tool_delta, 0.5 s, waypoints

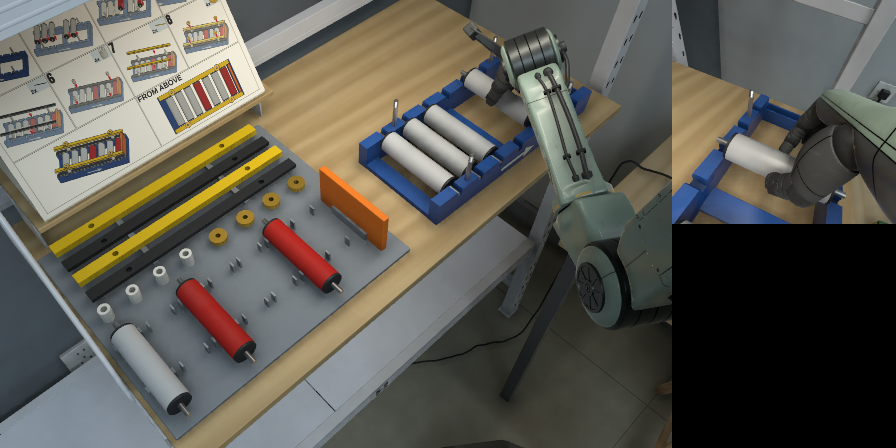R 291 779 886, -22 93 28, 73 -4 68, 16, tips 21 33 148, 20 81 150, 8 54 76, -14 52 67. Base. Camera 855, -1 80 61, 100 1 0

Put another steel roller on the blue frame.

R491499523500501499485t501519495i503483496m500500500r500500500 B500500500
